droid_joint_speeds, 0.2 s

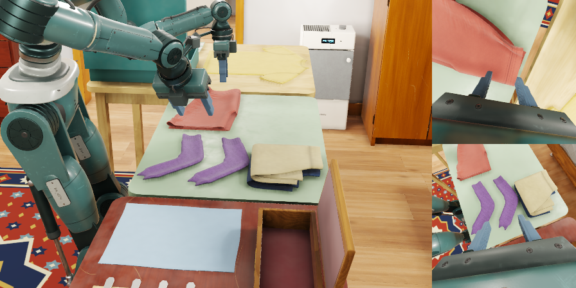R joints 68 84 -98 127 -97 34 -34, 357 -237 934, 28 51 -81, 94 -33 12, 59. L joints 16 12 8 90 14 -105 -15, 450 329 820, 5 -6 -100, 13 99 -6, 50. Torso joints 470. Base. Camera 360 -1423 1414, 3 90 -43, 100 -4 0

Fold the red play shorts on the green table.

[0.00, 0.00, 0.00, 0.00, 0.00, 0.00, 0.00, 0.46, 0.00, 0.01, 0.00, -0.02, 0.02, 0.01, -0.01, 0.54, 0.000, 0.000, 0.000, 0.00]
